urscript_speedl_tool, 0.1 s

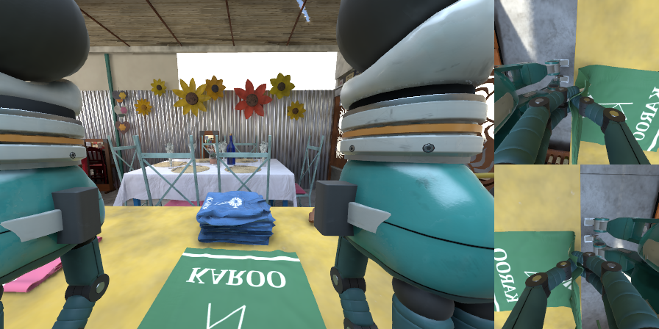R 89 160 86, -1 100 -9, 2 -9 -100, 0, tips 0 -5 146, 12 -1 146, -12 3 146. L -138 164 84, 0 100 -9, 0 9 100, 0, tips 0 0 144, 12 -4 147, -12 -3 147. Base. Head 0 10. Camera 1098, 0 17 98, 100 0 0

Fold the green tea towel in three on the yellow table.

speedl(in_tool([0.000, 0.000, 0.000, 0.00, 0.00, 0.00]), a=5) # right
rq_move(255) # right
set_thumb([0.000, 0.000, 0.000]) # right
set_index([0.000, 0.000, 0.000]) # right
set_middle([0.000, 0.000, 0.000]) # right
speedl(in_tool([0.000, -0.004, 0.003, 0.00, 0.00, 0.00]), a=5) # left
rq_move(255) # left
set_thumb([0.000, 0.000, 0.000]) # left
set_index([0.000, 0.000, 0.000]) # left
set_middle([0.000, 0.000, 0.000]) # left
set_base([0.000, 0.000, 0.00])
set_head([0.00, 0.00])
